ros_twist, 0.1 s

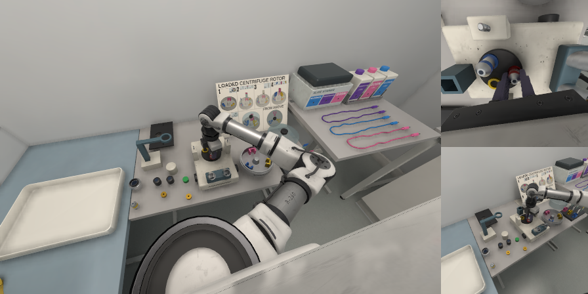R 672 -117 870, 0 0 -100, -99 -16 0, 22. Base. Head -17 50. Camera 243 -22 1450, 61 -19 -77, -30 -95 0

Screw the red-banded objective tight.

twist: {linear: {x: 0.000, y: 0.000, z: 0.000}, angular: {x: 0.02, y: 0.03, z: -0.68}}
gripper: {position: 0.000}
cmd_vel: {linear: {x: 0.000, y: 0.000}, angular: {z: 0.00}}
head: {pan: 0.00, tilt: 0.00}
